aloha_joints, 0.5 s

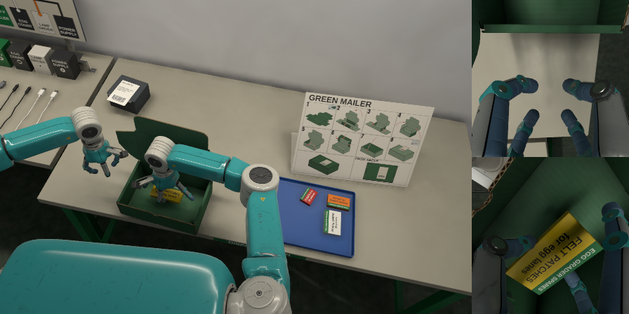R joints 77 16 -75 78 -102 85 -93, 445 5 926, -1 0 -100, 98 -20 -1, 49, tips 0 -30 123, 77 0 122, 0 32 122, -83 0 119. L joints 68 48 -64 94 -99 90 -88, 486 206 973, 0 0 -100, -83 -56 0, 43, tips 0 28 123, 28 0 123, 0 -29 124, -28 0 123. Torso joints 511. Base. Camera -133 -191 1983, 57 -1 -82, 7 -100 6
[1.193, 0.830, -1.115, 1.635, -1.732, 1.575, -1.540, 0.34, 0.000, 0.028, 0.123, 0.028, 0.000, 0.123, 0.000, -0.029, 0.124, -0.028, 0.000, 0.123, 1.340, 0.285, -1.301, 1.356, -1.784, 1.491, -1.630, 0.39, 0.000, -0.030, 0.123, 0.077, 0.000, 0.122, 0.000, 0.032, 0.122, -0.083, 0.000, 0.119, 0.511, 0.000, 0.000, 0.000]

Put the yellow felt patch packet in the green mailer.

[1.193, 0.829, -1.115, 1.634, -1.732, 1.575, -1.540, 0.34, 0.000, 0.028, 0.123, 0.028, 0.000, 0.123, 0.000, -0.029, 0.124, -0.028, 0.000, 0.123, 1.263, 0.212, -1.370, 1.231, -1.851, 1.381, -1.670, 0.27, 0.000, -0.016, 0.118, 0.077, 0.000, 0.122, 0.000, 0.012, 0.116, -0.085, 0.000, 0.118, 0.511, 0.000, 0.000, 0.000]
